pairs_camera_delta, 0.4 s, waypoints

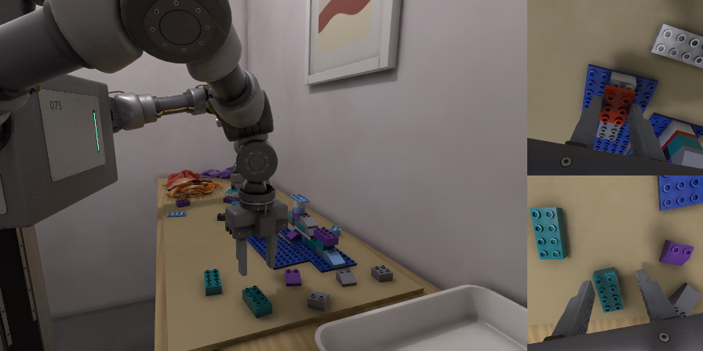R -13 173 560, -1 98 22, 89 -10 45, 50. L -33 112 876, 8 100 1, 91 -8 41, 31. Base. Camera 361, -1 -98 -20

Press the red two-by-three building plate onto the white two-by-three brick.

R: position x=-1 y=+25 z=-31 rotation rx=-1.0 ry=+0.1 rz=-0.3 | L: position x=+4 y=+12 z=-1 rotation rx=+0.2 ry=+0.0 rz=-0.4 grip=-31 | base forward=+0 left=+0 turn_left=+0.0
